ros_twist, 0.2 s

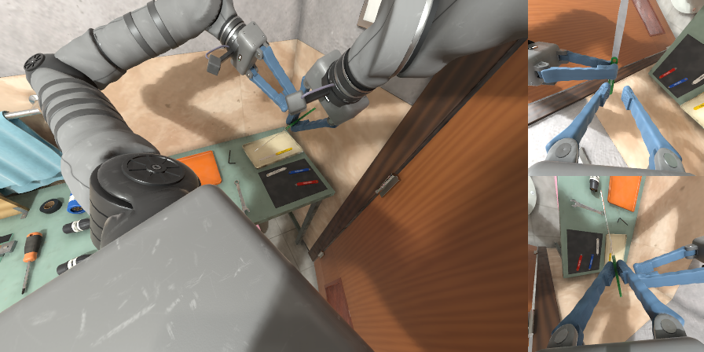R 368 264 391, 14 59 -80, -4 81 59, 3. L 391 310 416, 26 -74 -62, 14 67 -73, 24. Camera 71 55 638, 42 45 -79, 73 -68 0

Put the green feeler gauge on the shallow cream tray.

right_twist: {linear: {x: 0.000, y: 0.000, z: 0.000}, angular: {x: 0.00, y: 0.00, z: 0.00}}
right_gripper: {position: 0.000}
left_twist: {linear: {x: 0.026, y: -0.013, z: 0.005}, angular: {x: -0.14, y: 0.01, z: -0.01}}
left_gripper: {position: 0.024}
